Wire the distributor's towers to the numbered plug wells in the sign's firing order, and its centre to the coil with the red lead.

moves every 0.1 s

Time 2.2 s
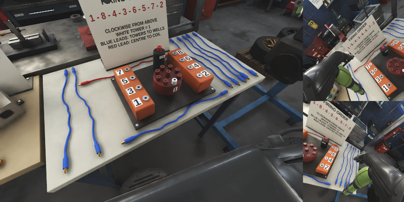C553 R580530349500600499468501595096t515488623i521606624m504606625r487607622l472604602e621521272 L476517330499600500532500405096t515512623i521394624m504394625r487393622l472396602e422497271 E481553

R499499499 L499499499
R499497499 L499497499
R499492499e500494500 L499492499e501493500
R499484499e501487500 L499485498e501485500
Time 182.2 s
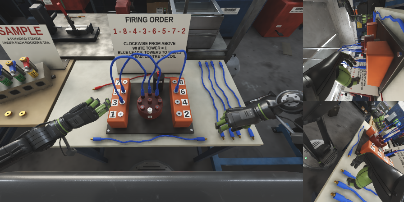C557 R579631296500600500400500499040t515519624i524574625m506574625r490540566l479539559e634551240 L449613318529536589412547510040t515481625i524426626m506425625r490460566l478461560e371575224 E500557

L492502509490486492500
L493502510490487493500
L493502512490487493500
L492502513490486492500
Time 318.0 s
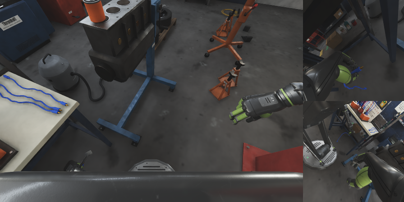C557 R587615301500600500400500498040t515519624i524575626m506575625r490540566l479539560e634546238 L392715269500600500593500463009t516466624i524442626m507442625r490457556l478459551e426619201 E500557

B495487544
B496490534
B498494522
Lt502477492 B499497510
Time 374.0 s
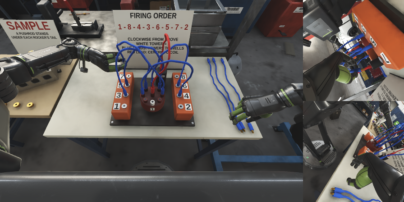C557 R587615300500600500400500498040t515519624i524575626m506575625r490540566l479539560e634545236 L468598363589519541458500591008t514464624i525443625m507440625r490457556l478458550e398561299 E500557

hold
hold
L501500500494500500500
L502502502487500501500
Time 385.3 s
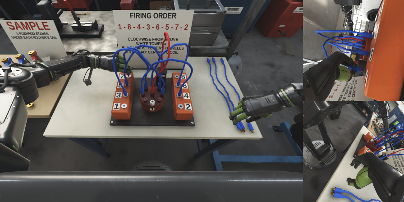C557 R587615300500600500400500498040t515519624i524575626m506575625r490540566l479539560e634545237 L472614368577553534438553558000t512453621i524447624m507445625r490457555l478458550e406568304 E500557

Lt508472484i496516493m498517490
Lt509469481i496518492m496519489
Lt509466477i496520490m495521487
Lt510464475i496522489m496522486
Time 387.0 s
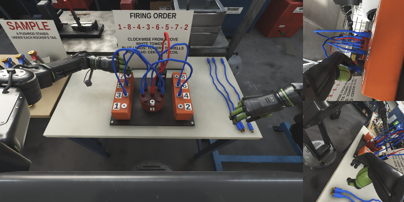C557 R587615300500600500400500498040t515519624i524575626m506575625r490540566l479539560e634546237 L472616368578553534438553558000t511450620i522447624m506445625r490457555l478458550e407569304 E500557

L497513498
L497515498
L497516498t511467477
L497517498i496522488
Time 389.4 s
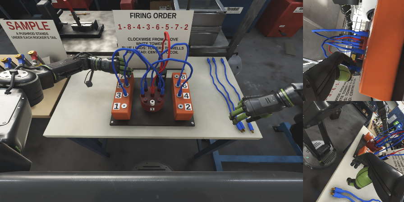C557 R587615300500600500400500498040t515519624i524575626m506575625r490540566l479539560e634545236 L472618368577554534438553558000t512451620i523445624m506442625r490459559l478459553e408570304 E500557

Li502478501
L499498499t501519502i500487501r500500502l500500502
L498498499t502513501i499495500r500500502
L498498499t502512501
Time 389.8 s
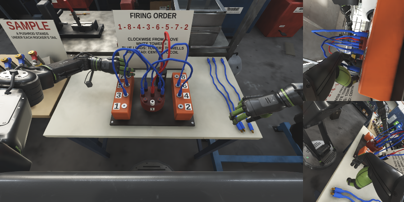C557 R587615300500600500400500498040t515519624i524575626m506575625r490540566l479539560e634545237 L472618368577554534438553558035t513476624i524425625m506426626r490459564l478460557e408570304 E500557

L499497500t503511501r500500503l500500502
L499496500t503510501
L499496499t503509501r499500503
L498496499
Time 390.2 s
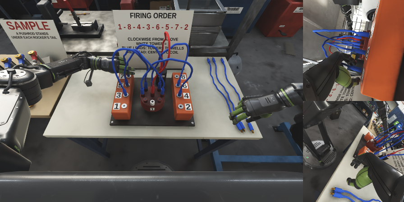C557 R587615300500600500400500498040t515519624i524575626m506575625r490540566l479539560e634545236 L472616368577554534438553558042t514483624i524426625m506426626r490459566l478460559e407570304 E500557

L498497499t503505500
L499497499
Lt502501500
Lt502500501r500501500
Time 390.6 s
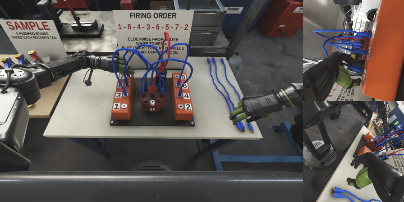C557 R587615300500600500400500498040t515519624i524575626m506575625r490540566l479539560e634545236 L472615368577554534438553558045t516486625i524426625m506426626r489460567l478460559e407569303 E500557

Lt501498501r501501499
Lt501498500r501500499
L499499498t500497500
L499497497t499497500
L499495496t498497500
L497495494
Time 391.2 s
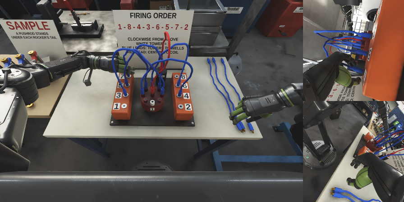C557 R587615300500600500400500498040t515519624i524575626m506575625r490540566l479539560e634545236 L472615367577554534438553558041t516482625i524426625m506426626r490460566l478460559e405568303 E500557

L492496492
L487496491r499500500e490493495
L482496490
L477497489
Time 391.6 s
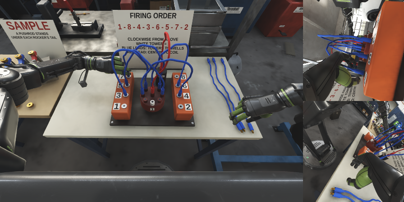C557 R587615300500600500400500498040t515519624i524575626m506575625r490540566l479539560e634545236 L467613364577554534438553558040t515481625i524426625m506426626r490460566l478460559e400566300 E500557

L474498488
L471497487
L470496488
L480497492
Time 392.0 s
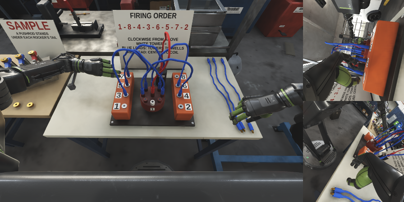C557 R588615300500600500400500498040t515519624i524575626m506575625r490540566l479539560e634545236 L455612359577554534438553558040t515481625i524426625m506426626r490460566l478460559e393564295 E500557

hold
L500499499
hold
hold
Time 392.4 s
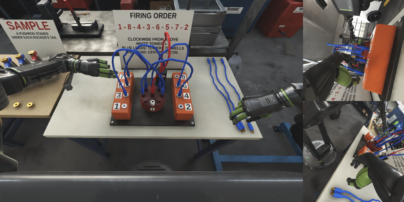C557 R587615300500600500400500498040t515519624i524575626m506575625r490540566l479539560e634545236 L453612358577554534438553558040t515481625i524426625m506426626r490460566l478460559e392564294 E500557

hold
R500502504 L484496492
R502506511 L468494485501500501500
R504510520 L463493483504500502500
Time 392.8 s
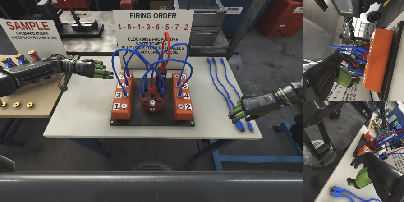C557 R588617303500600500400500498040t515519624i524575626m506575625r490540566l479539560e634548239 L446611355577554534437552558040t515481625i524426625m506426626r490460566l478460559e389563291 E500557

R505513526500501500500 L466494485506501503500
R506515528 L470495488509502505500
R507515528 L473497489512502506500e488489488
R507515529501501500500 L474497489514503507500
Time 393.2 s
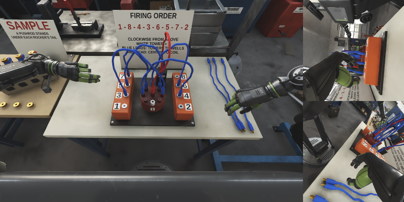C557 R591624315500600499400500499040t515519624i524575626m506575625r490540566l479539560e633559249 L433610350574554540436539566040t515481625i524426625m506426626r490460566l478460559e382559283 E500557

R506515529 L474497489515503508500
R506515528 L474497489516502508500
R506514527 L475498490516502508500
R505511521501501499500 L478498491514502507500
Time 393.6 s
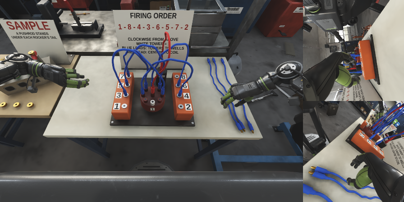C557 R594631328499600500400499500040t515519624i524575626m506575625r490540566l479539560e629568260 L421609346569552550435515574040t515481625i524426625m506426626r490460566l478460559e376555275 E500557

R503509514 L481499492511502506500
R502510507 L486498494508501505500
R501513501 L492498496505501503500
R501513499
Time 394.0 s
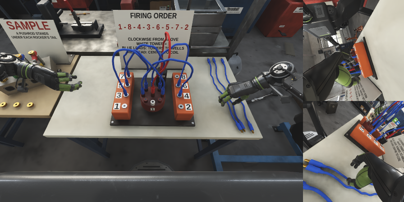C557 R595636332500600500400500501040t515519624i524575626m506575625r490540566l479539560e627572263 L415608344567550555436500577040t515481625i524426625m506426626r490460566l478460559e374554270 E500557

R500509499
R499505499 L500499499500500500500
R497502499
R493500497 L500499499
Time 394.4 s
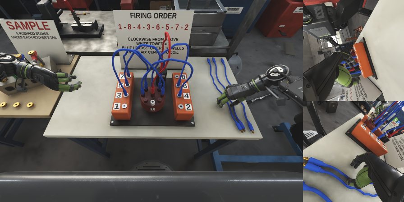C557 R594639332500600500400500500040t515519624i524575626m506575625r490540566l479539560e626573264 L415608344567550555436500577040t515481625i524426625m506426626r490460566l478460559e373554270 E500557

R489499495
R487499494
R487499494
R489499495
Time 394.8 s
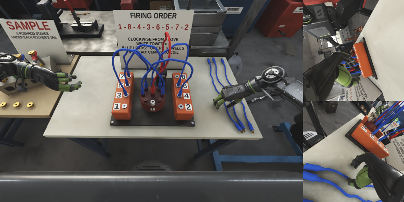C557 R589639330500600501400500500040t515519624i524575626m506575625r490540566l479539560e627573262 L415608344567550555436500577040t515481625i524426625m506426626r490460566l478460559e374554270 E500557

R492498496
R497494497
R501491497
R502492494
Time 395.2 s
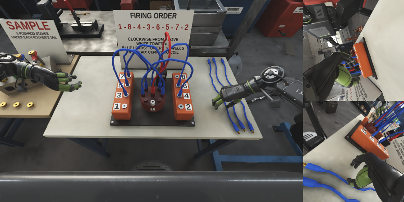C557 R587637329500600500400500501040t515519624i524575626m506575625r490540566l479539560e628572261 L415608344567550555436500577040t515481625i524426625m506426626r490460566l478460559e374554270 E500557

R503493490
R505493484
R506491480
R507492478500499500500
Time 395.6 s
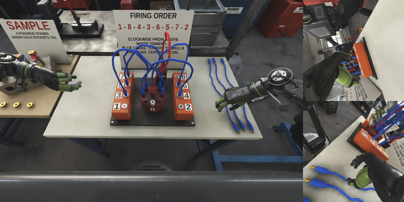C557 R589634323500600501400500501040t515519624i524575626m506575625r490540566l479539560e630567256 L415608344567550555436500577040t515481625i524426625m506426626r490460566l478460559e374554270 E500557

R507493477500498500500
R507496476500496500500
R507498475499495500500
R507499475499495500500
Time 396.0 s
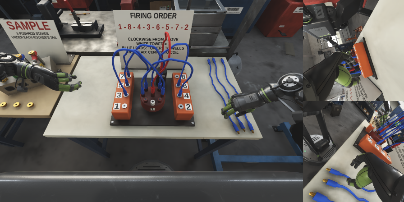C557 R592632313500600500400500495040t515519624i524575626m506575625r490540566l479539560e633561249 L415608344567550555436500577040t515481625i524426625m506426626r490460566l478460559e374554270 E500557

R507499477500495500500
R506499481500495500500
R504499486
R501499493500498500500
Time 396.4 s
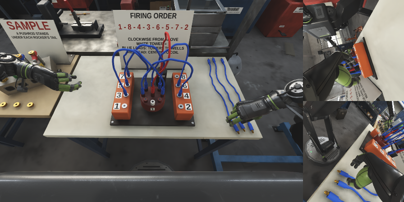C557 R595632305500600500401500489040t515519624i524575626m506575625r490540566l479539560e634555244 L415608344567550555436500577040t515481625i524426625m506426626r490460566l478460559e374554270 E500557

hold
hold
hold
hold
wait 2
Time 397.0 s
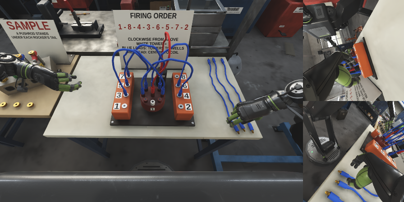C557 R595632305500600500401500488040t515519624i524575626m506575625r490540566l479539560e634555244 L415608344567550555436500577040t515481625i524426625m506426626r490460566l478460559e374554270 E500557

R501499498
hold
hold
hold
R502505497500499500500t500505500i500494500m500495500
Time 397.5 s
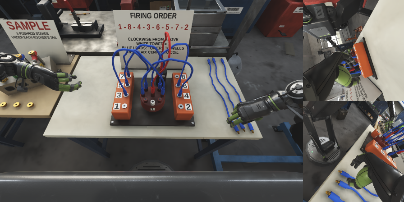C557 R595632304500600500401500488040t515519624i524575626m506575625r490540566l479539560e634555244 L415608344567550555436500577040t515481625i524426625m506426626r490460566l478460559e374554270 E500557

R503511495500497500500
R503513495500497501500t500505500i500494500m500495500
R502512496500497501500t500504500i500494500m500495500
R501509498500498500500t500504500i500494500m500495500
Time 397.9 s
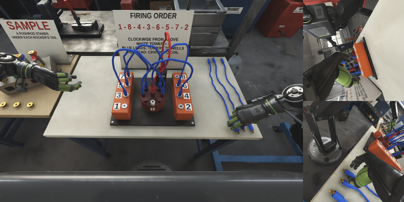C557 R596638303499600500401499484029t515524624i524568626m506569625r490540566l479539560e634557245 L415608344567550555436500577040t515481625i524426625m506426626r490460566l478460559e374554270 E500557

R501506498t500504500i500494500m500495500
Rt500504500i500494500m500495500
R500500499t500504500i500494500m500495500
Rt500504500i499494500m500495500
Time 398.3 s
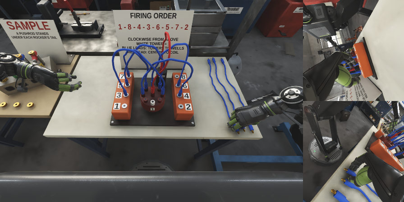C557 R596640302500600500401500483017t515529624i524560626m506562626r490540566l479539560e634558245 L415608344567550555436500577040t515481625i524426625m506426626r490460566l478460559e374554270 E500557

Rt500505500i499494500m500495500
Rt500505500i500493500m500495500
Rt499500500i500499499m500495500
Rt500503499i500496498m500499499
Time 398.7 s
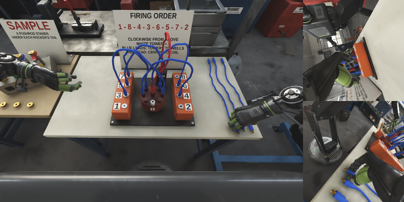C557 R596639303500600500401500483011t515531625i525556627m506557626r490540566l479539560e634558245 L415608344567550555436500577040t515481625i524426625m506426626r490460566l478460559e374554270 E500557

Rt500508498i499495498m500498498r500501499l500501499
Rt501514496i499493498m500497498r500500497l500500497
Rt502516496i498492498m500495498
R500499498r500500497l501500497
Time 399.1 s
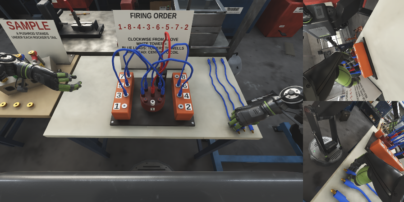C557 R596639303500600500401500483010t515532625i525556626m506558625r490540564l479539558e634558245 L415608344567550555436500577040t515481625i524426625m506426626r490460566l478460559e374554270 E500557

R500499495500501500500t502514496m500494497r500500497l501501497
R500498490500502500500i498491497r500500497
R499497482500505500500r500500497l500500498
R500497475500507500500r500500497l500500498
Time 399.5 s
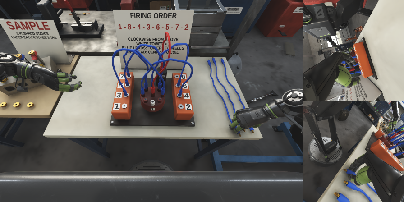C557 R596639298500600500401500487009t515532625i525556626m507557625r490540560l479540555e634554242 L415608344567550555436500577040t515481625i524426625m506426626r490460566l478460559e374554270 E500557

R500498470500508500500
R500499471501509500500r500501498l500501498
R500499478500507500500
R500499486500504500500
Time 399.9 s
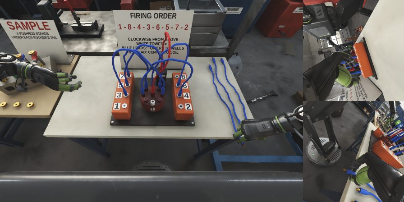C557 R596639288500600500400500499009t515532625i525555626m507557625r490540558l479540553e634542236 L415608344567550555436500577040t515481625i524426625m506426626r490460566l478460559e374554270 E500557

Rt503514496r499501499l500501499
R500499498
hold
Rr500501499l500501499
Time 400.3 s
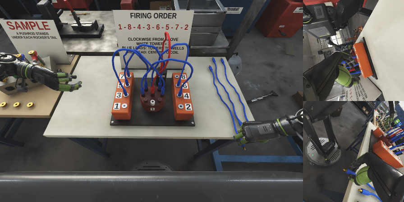C557 R596639286500600500400500501009t515532625i525555626m507557625r490542557l478542551e634541235 L415608344567550555436500577040t515481625i524426625m506426626r490460566l478460559e374554270 E500557

hold
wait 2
R500500499t502507498i499496498m499497499
R500501499499499500500t499500500i500499500m500499500
R501503499498497500500t500498500i500502500m500502500
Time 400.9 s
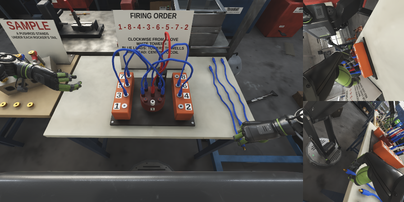C557 R596639286500600499400500499011t515530625i525556626m507558626r490542556l478542551e634541235 L415608345567550555436500577040t515481625i524426625m506426626r490460566l478460559e374554270 E500557

R502504500498496500500t500496500i500504500m501504500
R502504501498496500500t500491500i500517500m500511500r500499502l500499502
R501503500498496500500t500491499i499514499m500511500r500497503
Rt500496499i499509499m499508500r500499506l501498505
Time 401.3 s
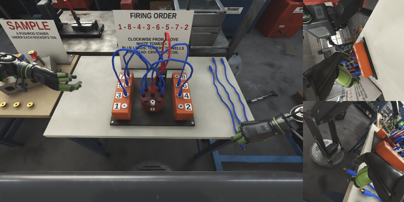C557 R597641286500600496400500494032t515522625i525570626m507568625r490540558l478541553e634545237 L415608345567550555436500577040t515481625i524426625m506426626r490460566l478460559e374554270 E500557

R500500499t500501500l500499503
Rt500502500r500500504l501498505
Ri500499500r500500502l501499504
Rt500501500r500500502l501499503
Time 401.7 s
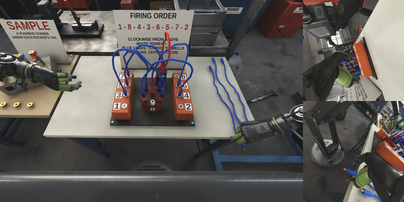C557 R597641286500600496400500494031t515524624i524570625m506570625r490540563l479539558e634545238 L415608344567550555436500577040t515481625i524426625m506426626r490460566l478460559e374554270 E500557

Rr500500502l500500502
Rr500500502
Rr500500502
Rt500505500i500495500m500495500
R501499499499499500500
R502499499499498500500t500506500i500495500m500495500
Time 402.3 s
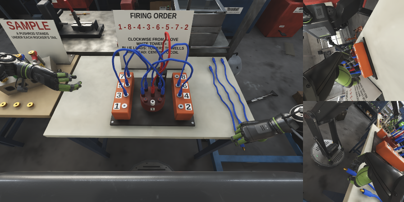C557 R597641286500600495400500493023t515527625i524566625m506566625r490540566l478539560e634546238 L415608345567550555436500577040t515481625i524426625m506426626r490460566l478460559e374554270 E500557

Rt500505500i500495500m500495500
Rt500505500i500495500m500495500
Rt500505500i500495500m500495500
Rt500505500i500494500m500495500
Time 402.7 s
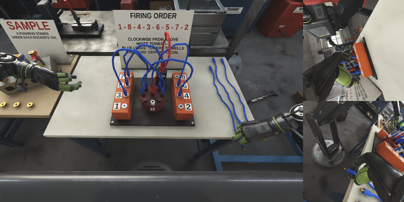C557 R597641286500600495400500492013t515533625i524561626m506561626r490540566l478539560e634546238 L415608344567550555436500577040t515481625i524426625m506426626r490460566l478460559e374554270 E500557

Rt500501499i499499499m500499499
Rt500507497i499497498m500497498r500500499l501500499
Rt501513496i498495498m500495497r500500497l501500497
Rt501516495i499493498m500494497
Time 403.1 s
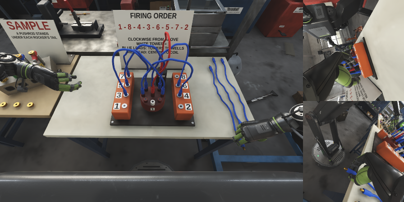C557 R597641286500600495400500492011t515534624i524559625m506560625r490540565l479539559e634546238 L415608345567550555436500577040t515481625i524426625m506426626r490460566l478460559e374554270 E500557

Rr500500497
Rm499493498r500500497l501500498
Rl501500498
Rr500500497l500500498
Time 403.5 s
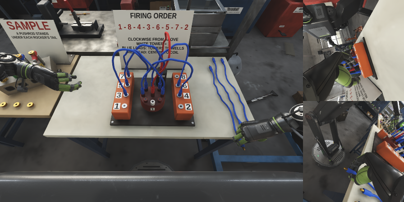C557 R597641286500600495400500492010t515534624i524559625m506560625r490540561l479539556e634546238 L415608345567550555436500577040t515481625i524426625m506426626r490460566l478460559e374554270 E500557

R500498499t502515495i498492497m500493496r500500497l500500498
R494493501501499501500t504528488i497486494m500487493
R484486502503498502500t506542476i496478490m499480488r500501498l500501498
R475483503506497505500t507545473i496477489m498479488
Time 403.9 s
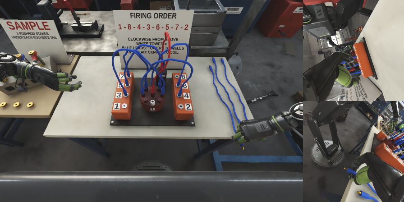C557 R594638287499600497400498490008t515535624i522559625m507559625r490540559l479540553e634545237 L415608344567550555436500577040t515481625i524426625m506426626r490460566l478460559e374554270 E500557

R468484504510495508500i497476489m498479488r500501498
R464487505513494510500r499501498l500501499
R462489505514494510500
R462491504514494509500t506543473r499501499l500501499
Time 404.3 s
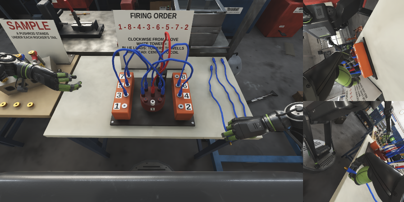C557 R579632290485598513403488481008t516536624i522559625m506559624r490541557l478541552e634544237 L415608345567550555436500577040t515481625i524426625m506426626r490460566l478460559e374554270 E500557

R462491504514494509500
R463492504514495510500
R463492504515496510500i497475488r500502499
R464492505516497509500
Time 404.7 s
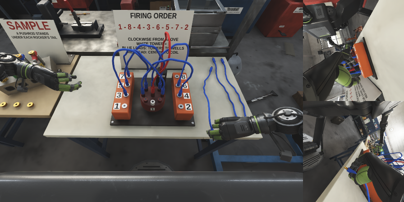C557 R561629292470590532407479470008t516536624i522560625m506559624r490542556l478541551e635547238 L415608345567550555436500577040t515481625i524426625m506426626r490460566l478460559e374554270 E500557

R464492505516497509500
R464493504515497509500
R463493504516498509500
R464492505516499508500
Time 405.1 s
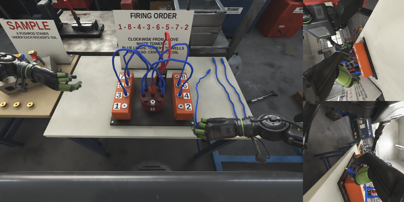C557 R545625295457575550411475462008t516536624i524559625m506559625r490543556l478541551e635554241 L415608345567550555436500577040t515481625i524426625m506426626r490460566l478460559e374554270 E500557

R464491505516499508500
R464491506516500509500
R464490506516500509500
R464489507516501508500t505543474
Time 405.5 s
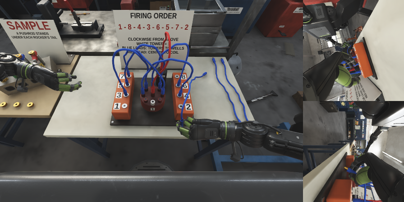C557 R529620299449555566414473456008t516536624i524559625m506559625r490543556l478541551e633566246 L415608344567550555436500577040t515481625i524426625m506426626r490460566l478460559e374554270 E500557

R464488507517503507500
R464487508516505507500
R465485509516506507500
R466483510515508505500
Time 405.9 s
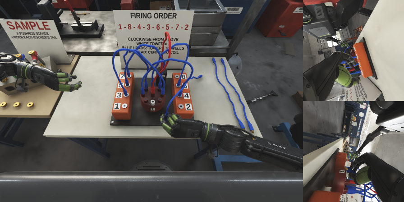C557 R513614304449532580414474456008t516536624i524559625m506559625r490543556l478541551e625588245 L415608344567550555436500577040t515481625i524426625m506426626r490460566l478460559e374554270 E500557

R466481511514511504500
R469480512512513503500
R473479513510514501500e458544501
R477479513508516499500e456539504
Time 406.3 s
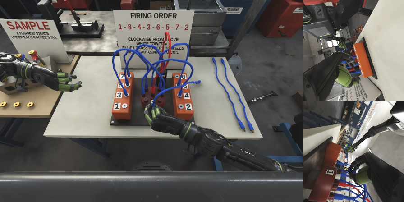C557 R501606309462516591409477466008t516536624i524559625m506559625r490543556l478541551e609609245 L415608344567550555436500577040t515481625i524426625m506426626r490460566l478460559e374554270 E500557

R481480512505517497500e454534506
R485481512504517496500e452529508
R488483511502517495500e451526508
R492486511501517494500
